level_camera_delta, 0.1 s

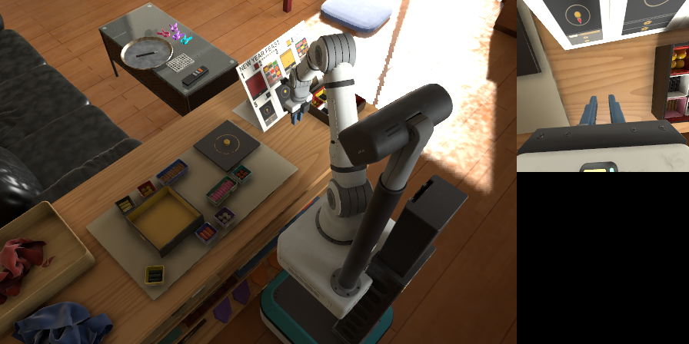R 153 1208 1136, 1 100 1, 73 -1 68, 21. Base. Camera 1308, 0 81 59, 100 0 0

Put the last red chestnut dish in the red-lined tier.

R448499473499501501500 B500500500
